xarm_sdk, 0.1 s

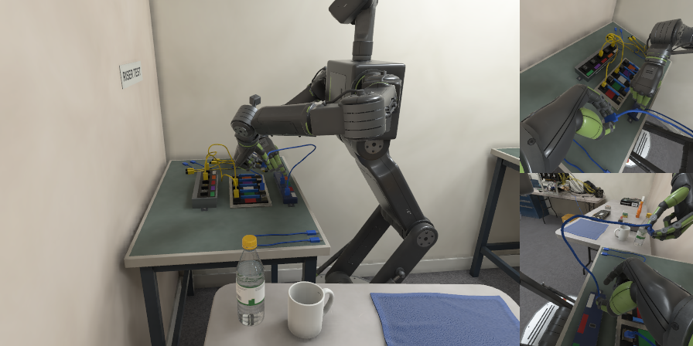R 285 23 118, -51 11 -85, 11 99 6, 16, tips 15 25 124, 15 69 125, 6 44 74, -10 40 66, -22 39 59. L 381 170 203, -64 -35 -68, -71 60 37, 12, tips 14 -31 125, 24 -57 126, 7 -59 125, -10 -43 56, -22 -42 51. Base. Camera 500 1186 553, -10 -93 -35, -99 11 -1
right.set_servo_cartesian([285.1, 22.7, 118.2, 176.3, -31.4, 175.4])
right.set_gripper_position(144)
right.move_thumb(15.4, 24.8, 124.2)
right.move_index(15.1, 68.6, 125.2)
right.move_middle(6.1, 43.6, 74.0)
right.move_ring(-10.0, 40.2, 66.1)
right.move_little(-21.7, 39.1, 59.2)
left.set_servo_cartesian([380.8, 169.7, 202.8, 151.6, -39.2, -111.1])
left.set_gripper_position(108)
left.move_thumb(14.1, -31.1, 124.7)
left.move_index(24.1, -57.3, 125.6)
left.move_middle(6.7, -59.1, 124.7)
left.move_ring(-10.2, -42.8, 55.9)
left.move_little(-22.0, -42.2, 50.6)
base.move(0.0, 0.0, 0.0)

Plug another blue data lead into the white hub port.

right.set_servo_cartesian([288.1, 9.4, 161.3, 176.3, -31.6, 175.5])
right.move_thumb(15.5, 24.3, 124.2)
right.move_index(15.0, 68.1, 125.1)
right.move_middle(6.3, 43.9, 73.9)
right.move_ring(-10.0, 40.2, 66.0)
right.move_little(-21.5, 39.0, 59.2)
left.set_servo_cartesian([380.6, 169.6, 202.9, 151.6, -39.2, -111.1])
left.set_gripper_position(0)
left.move_thumb(16.3, -46.3, 120.6)
left.move_index(22.0, -48.5, 122.4)
left.move_middle(5.7, -53.4, 122.7)
left.move_ring(-10.6, -42.3, 55.8)
left.move_little(-21.7, -42.2, 50.5)
base.move(-0.1, 0.0, 0.0)
